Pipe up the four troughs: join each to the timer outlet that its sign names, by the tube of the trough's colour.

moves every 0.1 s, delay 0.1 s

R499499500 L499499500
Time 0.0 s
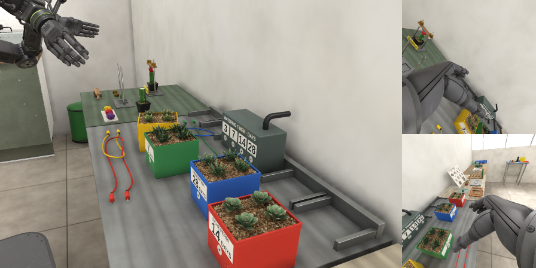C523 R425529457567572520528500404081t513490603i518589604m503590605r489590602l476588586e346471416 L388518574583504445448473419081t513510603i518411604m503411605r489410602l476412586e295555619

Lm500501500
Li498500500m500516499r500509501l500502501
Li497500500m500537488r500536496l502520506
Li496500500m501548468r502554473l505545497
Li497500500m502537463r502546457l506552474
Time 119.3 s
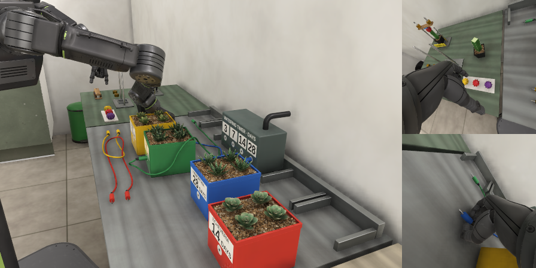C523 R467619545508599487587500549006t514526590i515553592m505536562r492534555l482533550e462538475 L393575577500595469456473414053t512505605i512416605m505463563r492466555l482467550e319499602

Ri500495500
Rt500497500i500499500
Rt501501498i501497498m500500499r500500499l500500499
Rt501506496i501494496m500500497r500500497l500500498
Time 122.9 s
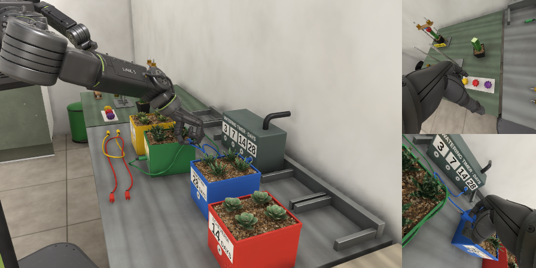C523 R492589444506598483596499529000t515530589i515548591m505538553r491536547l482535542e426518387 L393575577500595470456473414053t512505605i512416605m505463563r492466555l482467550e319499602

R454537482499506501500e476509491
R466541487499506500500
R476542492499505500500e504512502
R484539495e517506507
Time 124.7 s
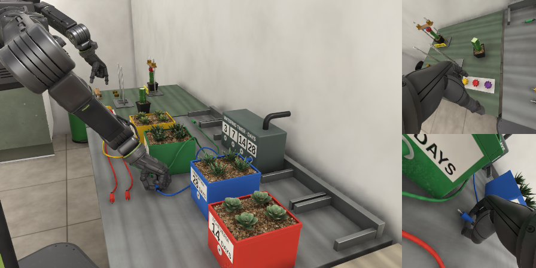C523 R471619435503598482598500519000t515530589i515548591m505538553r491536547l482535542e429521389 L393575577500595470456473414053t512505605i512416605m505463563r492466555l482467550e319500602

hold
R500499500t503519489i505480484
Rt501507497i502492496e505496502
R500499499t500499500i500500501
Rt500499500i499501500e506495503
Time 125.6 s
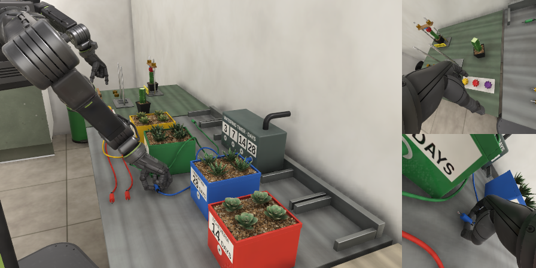C523 R472619435503598482598500519005t515527589i515551591m505538553r491536547l482535542e431520389 L393575577500595470456473414053t512505605i512416605m505463563r492466555l482467550e319500602

R500479494t500496501i500504500m500498506r500498505l500499503e490483494 Le500499500
R500470493i500501500m500499506r500499503l501498504e483478491
R499459494t500501500m500500505r500498504l500499505
R499451497
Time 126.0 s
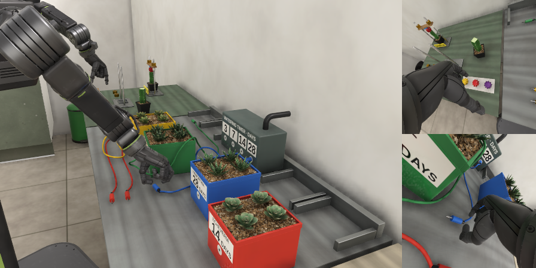C523 R472611433503598482598500518011t515522590i515556591m505536559r491535551l482533546e428514388 L393575577500595470456473414053t512505605i512416605m505463563r492466555l482467550e319499602

R499450499r500499503
R499455500m500500501
R499465500l500500501
R499475500r500500501
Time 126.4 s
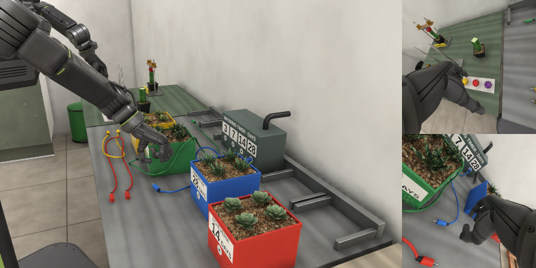C523 R472594432503598482598500518010t514523590i515556591m505536562r492533555l482533549e419505384 L393575577500595470456473414053t512505605i512416605m505463563r492466555l482467550e319499602

R499486500
hold
R499498500
hold
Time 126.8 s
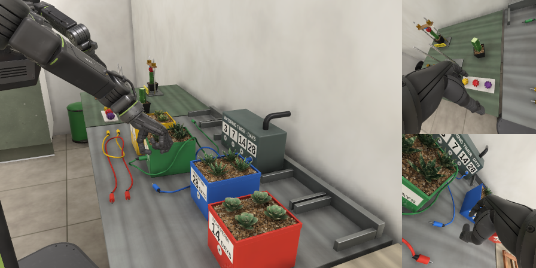C523 R472590433503598482598500518010t514523590i515556591m505536562r492533555l482532550e415502384 L393575577500595470456473414053t512505605i512416605m505463563r492466555l482467550e319499602

R499499500
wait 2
R499499499e495507497
Re487518493
Re482527491
Re478533490
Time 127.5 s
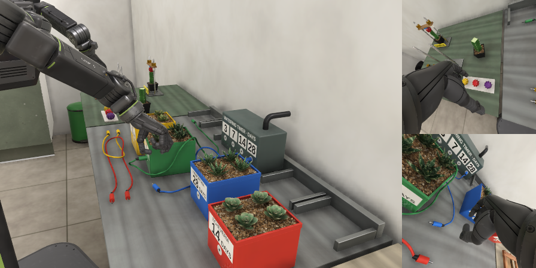C523 R472590432503598482598500518010t514523590i515556591m505536562r492533555l482532550e414504383 L393575577500595469456472414053t512505605i512416605m505463563r492466555l482467550e319499602

Re478537492
Re477539494
Re477542497
Re480537499
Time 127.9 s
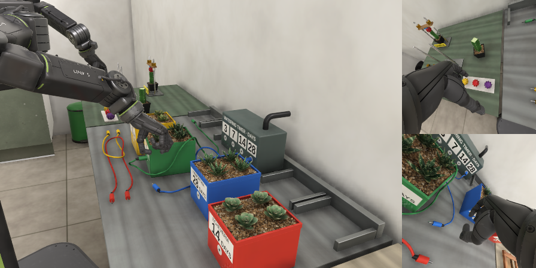C523 R472590432503598482598500518010t514523590i515556591m505536562r492533555l482532550e406516380 L393575577500595470456473414053t512505605i512416605m505463563r492466555l482467550e319499602

hold
hold
hold
hold
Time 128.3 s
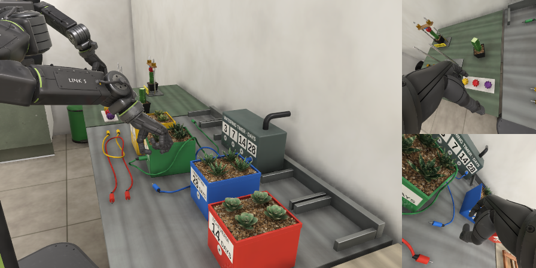C523 R472590432503598482598500518010t514523590i515556591m505536562r492533555l482532550e401526379 L393575577500595470456473414053t512505605i512416605m505463563r492466555l482467550e319499602

Re495511501
Re488525503
Re482537505
Re481543509
Re482546513
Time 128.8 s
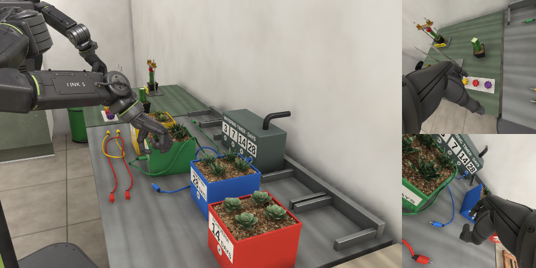C523 R472589432503598482598500518010t514523590i515556591m505536562r492533555l482532550e398532380 L393575577500595470456473414053t512505605i512416605m505463563r492466555l482467550e319499602

Re484542514
hold
hold
hold
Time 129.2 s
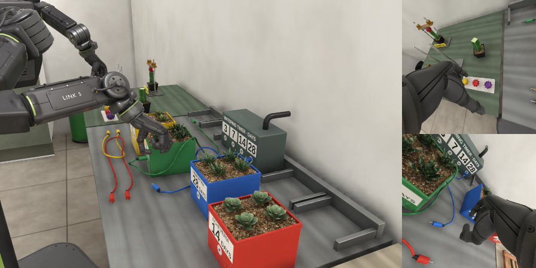C523 R472590433503598482598500519010t514523590i515556591m505536562r492533555l482532550e392546384 L393575577500595470456473414053t512505605i512416605m505463563r492466555l482467550e319499602

hold
R498491500e503491496
R498482500e506481493
R499473500e509472490
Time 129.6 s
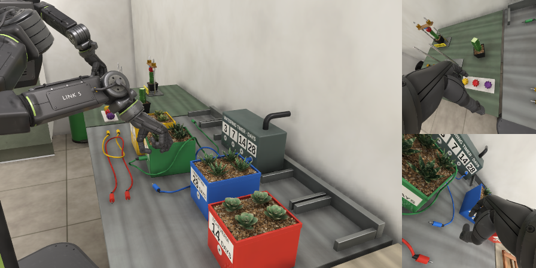C523 R472588432503598482598500518010t514523590i515556591m505536562r492533555l482532550e392546384 L393575577500595470456473414053t512505605i512416605m505463563r492466555l482467550e319499602

R499469500e509470490
R499472500e507473491
R498478500e505479494
R499487500
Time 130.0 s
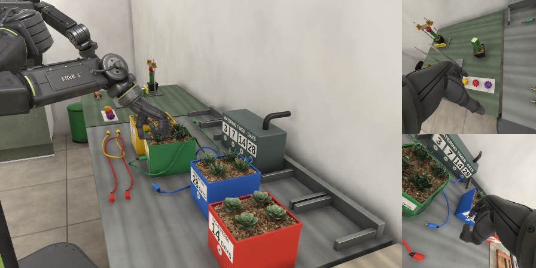C523 R472578433503598482598500519010t514523590i515556591m505536562r492533555l482532550e395536381 L393575577500595470456472414053t512505605i512416605m505463563r492466555l482467550e319499602

hold
hold
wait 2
R500498501500499500500
R504495504499497499500e508493499
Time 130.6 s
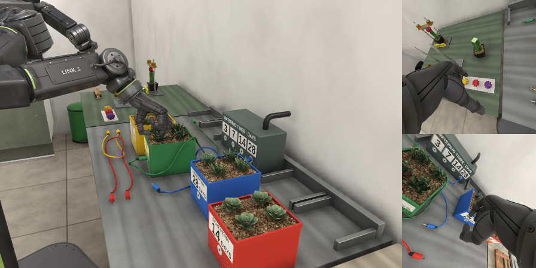C523 R472576433503598482598500518010t514523590i515556591m505536562r492533555l482532550e396533380 L393575577500595470456473414053t512505605i512416605m505463563r492466555l482467550e319499602

R510490509497494498500e518488499
R516485517496491497500e531481501
R521481528495488497500e544475503
R524479541495484497500e555471508
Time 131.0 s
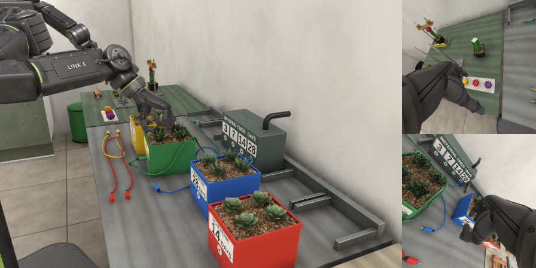C523 R475574435506598480597499524010t514523590i515556591m505536562r492533555l482532550e402530380 L393575577500595470456473414053t512505605i512416605m505463563r492466555l482467550e319499602

R524480555495481497500e566470517
R520482570497478498500e572472526
R512487585499475500500e576477536
R500493599502473502500e577485547
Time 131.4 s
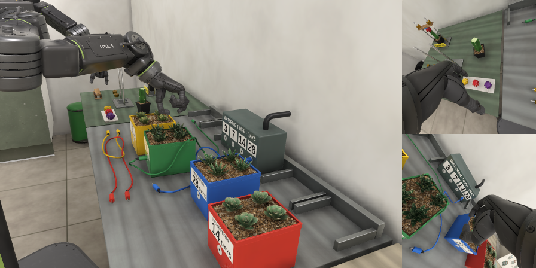C523 R484567453514596476590499544010t514523590i515556591m505536562r492533555l482532550e423520385 L393575577500595470456473414053t512505605i512416605m505463563r492466555l482467550e319499602

R485499608504472505500
R469505613507472508500
R453509612509472511500e559514572 Le499500500
R440510607511474514500e548525574
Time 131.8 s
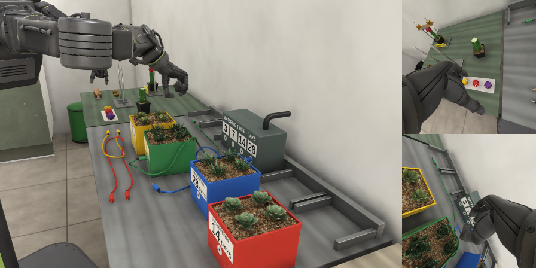C523 R481566489515597484570501571010t514523590i515556591m505536562r492533555l482532550e449516405 L393575577500595470456473414053t512505605i512416605m505463563r492466555l482467550e319499602

R429510597512476517500e536535573
R425507585512479519500e525537569
R425503572511482519500e516536562
R431500558510485519500e507536554
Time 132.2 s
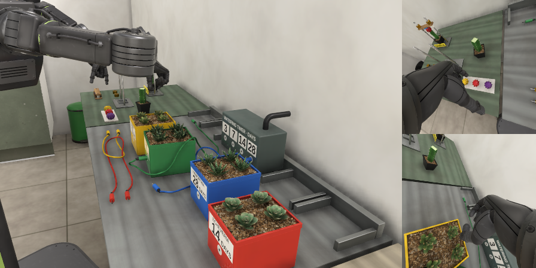C523 R458570525499600498546502589010t514523590i515556591m505536562r492533555l482532550e464526431 L393575577500595470456473414053t512505605i512416605m505463563r492466555l482467550e319499602

R441497544509489516500e501532543
R454496531507492513500e498526532
R469497519505495509500
R483498510503497505500
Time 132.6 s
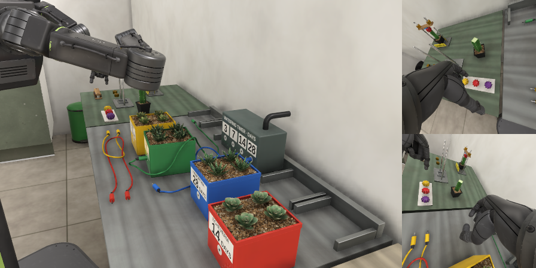C523 R436569543479598506531501595010t514523590i515556591m505536562r492533555l482532550e465537448 L393575577500595470456473414053t512505605i512416605m505463563r492466555l482467550e319499602

hold
R498499500
hold
hold
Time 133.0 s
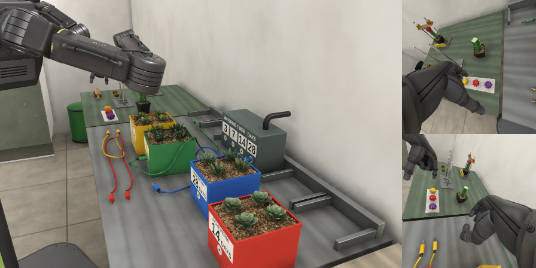C523 R431569545474596508529500596010t514523590i515556591m505536562r492533555l482532550e465539450 L393575577500595470456473414053t512505605i512416605m505463563r492466555l482467550e319499602

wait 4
R499507498
R499513498
R499513498
hold
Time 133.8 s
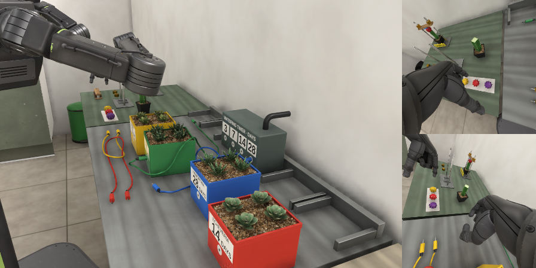C523 R431572545474596508529500596010t514523590i515556591m505536562r492533555l482532550e464540450 L393575577500595469456473414053t512505605i512416605m505463563r492466555l482467550e319499602

hold
hold
B500501499
B499499493
B496497481
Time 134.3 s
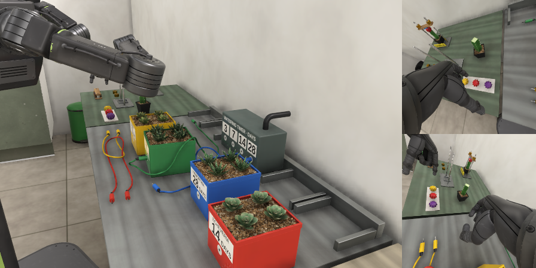C523 R431573545474596508529500596010t514523590i515556591m505536562r492533555l482532550e464541449 L393575577500595470456473415053t512505605i512416605m505463563r492466555l482467550e319499602

B492494467
R500499497501500501500 B488492454
R500499496 B485489443
B483488434
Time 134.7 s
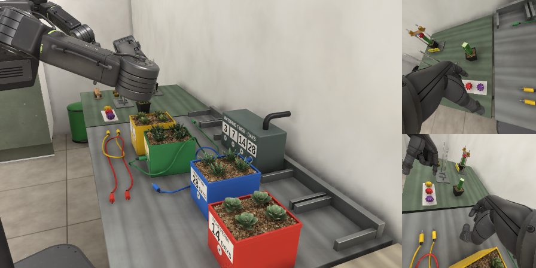C523 R436573534475596510537500593010t514523590i515556591m505536562r492533555l482532550e461541435 L401575570497595469449472419053t512505605i512416605m505463563r492466555l482467550e329499600

B482487427
B481486423
B480486421
B480486422
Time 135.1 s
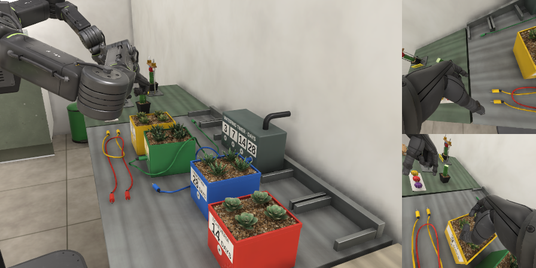C523 R444573504477596515555500583010t514523590i515556591m505536562r492533555l482532550e448541402 L417575546491595471433472431053t512505605i512416605m505463563r492466555l482467550e353499591

B482487426
B484488433
B485490442
B488492453
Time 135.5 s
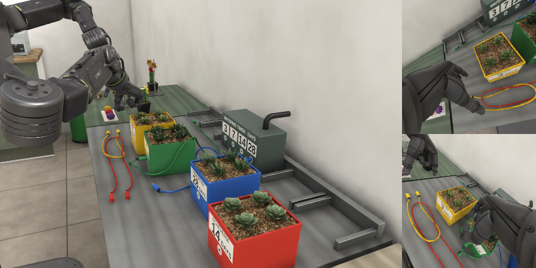C523 R445573471481596520572500570010t514523590i515556591m505536562r492533555l482532550e427541372 L428575518485595474420473447053t512505605i512416605m505463563r492466555l482467550e375499576

B491494465
B495496479
B499498490
B504499490
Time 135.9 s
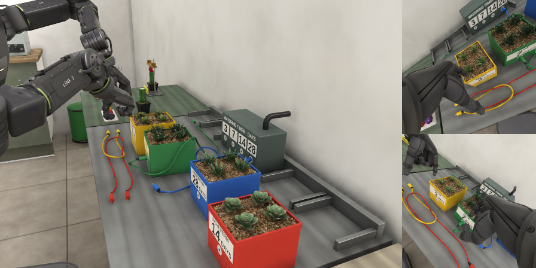C523 R443573455483596522579500561010t514523590i515556591m505536562r492533555l482532550e414541359 L431575504482595475415473456053t512505605i512416605m505463563r492466555l482467550e384499567

B509499479
B515499465
B521498452
B526497440
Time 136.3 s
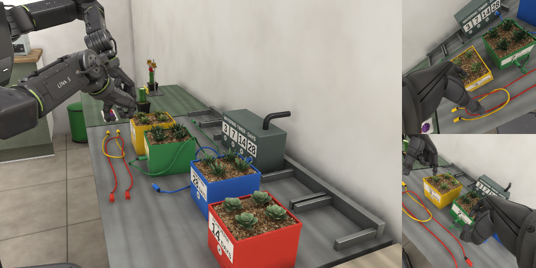C523 R446573450484596523582500557010t514523590i515556591m505536562r492533555l482532550e412541354 L437575499481595476412473461053t512505605i512416605m505463563r492466555l482467550e394499564

B529496431
B531495426
B532495423
B532495422
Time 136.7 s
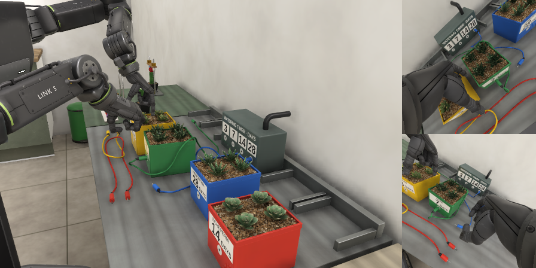C523 R456573428489596525592500540010t514523590i515556591m505536562r492533555l482532550e404541341 L456575478477595480406472478053t512505605i512416605m505463563r492466555l482467550e426499551

B532495424
B530495429
B527496436
B522497445
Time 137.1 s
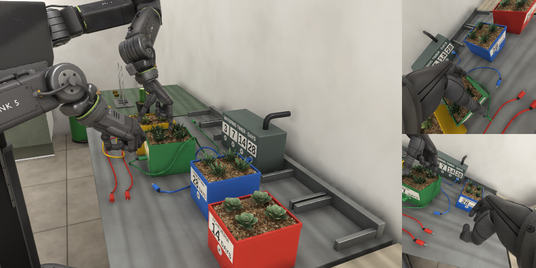C523 R460573402495596527598500519010t514523590i515556591m505536562r492533555l482532550e390541328 L471575451473595486404472499053t512505605i512416605m505463563r492466555l482467550e458499528

B518498457
B512499470
B507499484
hold
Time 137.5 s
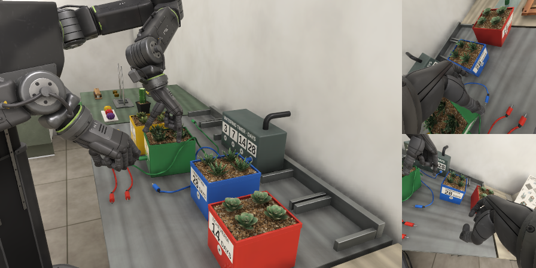C523 R460573385498596528600500506010t514523590i515556591m505536562r492533555l482532550e381541322 L477575432471595490405472512053t512505605i512416605m505463563r492466555l482467550e475499511

hold
hold
hold
hold
